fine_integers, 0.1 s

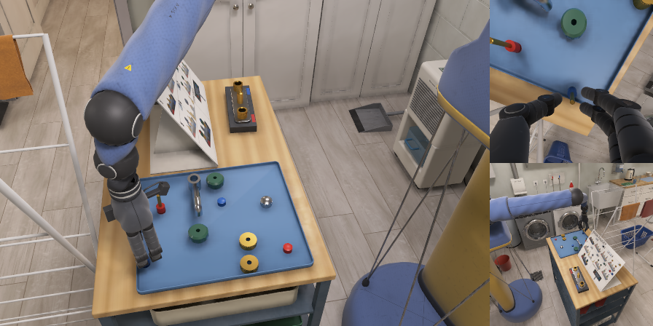R 910 -115 71, 0 0 -100, -19 98 0, 32, tips 0 -28 177, 15 26 178, -15 26 178. Camera 881 474 837, -25 -68 -69, -94 34 0
91006,-11450,7067,3060,-31249,5,3173,0,-2781,17664,1517,2640,17800,-1517,2644,17802

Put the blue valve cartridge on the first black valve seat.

91080,-11478,4288,3039,-31278,-3,3204,0,-2760,17672,1517,2624,17849,-1517,2628,17852
